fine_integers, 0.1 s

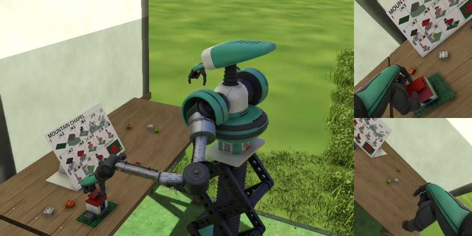R 441 -349 1093, 0 0 -100, 92 39 0, 49, tips 15 3 124, 15 91 125, 7 44 74, -10 40 66, -22 39 59. L 303 581 877, 0 -1 -100, -98 -18 0, 16, tips 17 -26 106, 17 -68 108, 6 -45 63, -10 -43 56, -22 -42 51. Base. Camera -656 1312 1798, 54 -72 -43, -79 -61 3
44053,-34893,109270,-17312,-26215,-53,4877,1492,345,12433,1483,9090,12493,660,4356,7413,-980,4040,6612,-2162,3866,5937,30331,58128,87697,24113,-20080,95,1595,1741,-2568,10638,1710,-6786,10781,644,-4539,6254,-1016,-4259,5587,-2190,-4157,5100,0,0,0

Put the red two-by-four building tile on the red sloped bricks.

44048,-34892,109271,-17313,-26215,-51,4885,1462,374,12482,1480,9072,12494,661,4356,7423,-982,4046,6625,-2144,3838,5935,30369,58098,87469,24000,-20164,524,90,1792,-3356,10344,1819,-6023,10492,645,-4458,6296,-1066,-4215,5635,-2120,-4080,5161,-9,13,1
